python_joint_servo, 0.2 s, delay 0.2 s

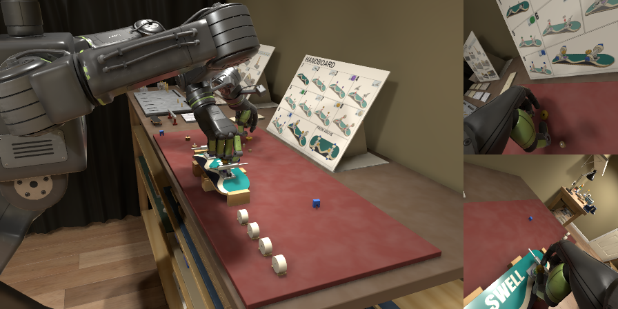R joints 106 6 -111 105 91 -104 165, 401 -52 80, 0 0 -100, 34 -94 0, 7, tips 16 32 106, 18 63 107, 7 45 63, -10 43 56, -22 42 51. L joints 101 36 -120 90 60 -72 105, 584 251 33, 0 -1 -100, -76 -65 0, 16, tips 17 -25 106, 17 -69 108, 6 -43 74, -10 -40 66, -21 -39 60. Torso joints 403. Base. Camera 136 -851 425, 31 88 -36, 94 -34 -1
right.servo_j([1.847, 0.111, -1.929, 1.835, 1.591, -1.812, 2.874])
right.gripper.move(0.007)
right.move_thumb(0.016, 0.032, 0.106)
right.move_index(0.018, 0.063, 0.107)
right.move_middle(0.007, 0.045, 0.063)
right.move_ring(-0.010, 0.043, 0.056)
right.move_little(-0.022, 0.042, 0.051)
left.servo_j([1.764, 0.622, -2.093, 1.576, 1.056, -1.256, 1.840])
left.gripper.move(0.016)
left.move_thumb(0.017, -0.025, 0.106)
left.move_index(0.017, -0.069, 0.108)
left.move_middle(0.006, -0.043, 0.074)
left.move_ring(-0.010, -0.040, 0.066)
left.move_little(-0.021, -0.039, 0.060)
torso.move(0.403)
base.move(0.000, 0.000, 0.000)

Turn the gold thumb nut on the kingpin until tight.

right.servo_j([1.886, 0.065, -1.980, 1.756, 1.713, -1.783, 2.965])
right.gripper.move(0.009)
right.move_thumb(0.016, 0.029, 0.107)
right.move_index(0.018, 0.065, 0.107)
right.move_ring(-0.010, 0.042, 0.056)
left.servo_j([1.767, 0.623, -2.092, 1.577, 1.058, -1.257, 1.838])
left.move_index(0.016, -0.069, 0.108)
torso.move(0.401)
